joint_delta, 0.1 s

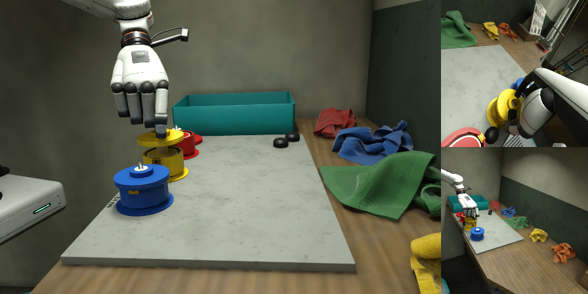R joints -41 1 114 -64 86 84, 488 192 901, 1 0 -100, 61 -80 0, 21, tips 24 37 155, 24 95 156, 9 64 89, -14 60 80, -31 59 73. Torso joints 355. Base. Camera 898 -397 1095, -40 87 -30, 92 40 -5

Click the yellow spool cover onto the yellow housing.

R500509501501496505485t501506498i501495498m500499500r500500500l501500500 B500500500
